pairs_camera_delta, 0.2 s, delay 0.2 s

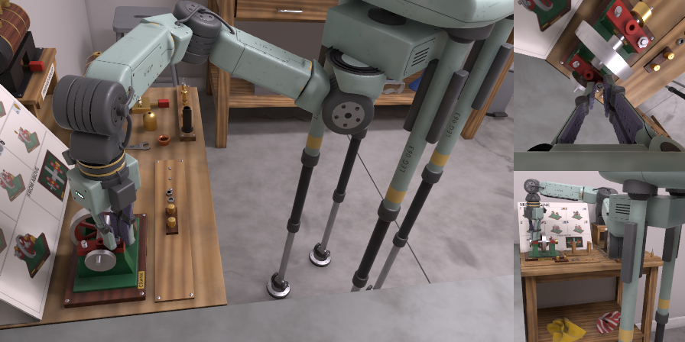R -228 103 687, -9 75 65, 61 -48 64, 13. Base. Camera 666, 9 -75 -65

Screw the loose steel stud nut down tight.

position x=+2 y=-1 z=+1 rotation rx=+2.6 ry=-19.2 rz=-17.0 grip=+15 | base forward=+0 left=+0 turn_left=+0.0
